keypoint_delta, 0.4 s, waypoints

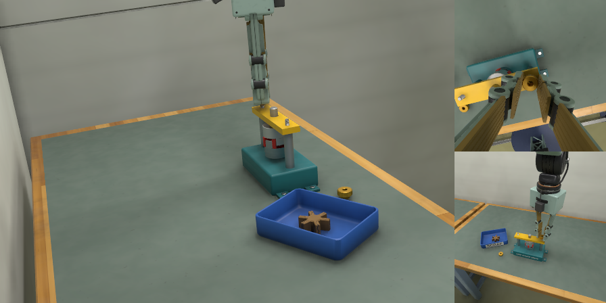R 38 339 1252, 0 100 0, 9 0 100, 27. Camera 510, -3 35 94, 100 10 0

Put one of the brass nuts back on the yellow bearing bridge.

R500506500487501513513501488
